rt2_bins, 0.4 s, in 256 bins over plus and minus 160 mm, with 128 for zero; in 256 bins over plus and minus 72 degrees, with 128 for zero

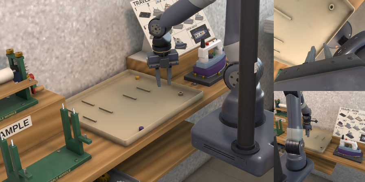R 344 98 126, 0 -1 -100, -57 -82 1, 29. Base. Camera -758 1189 850, 68 -59 -44, -68 -73 -8

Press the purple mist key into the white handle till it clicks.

0 112 199 106 128 128 137 189 128 128 128
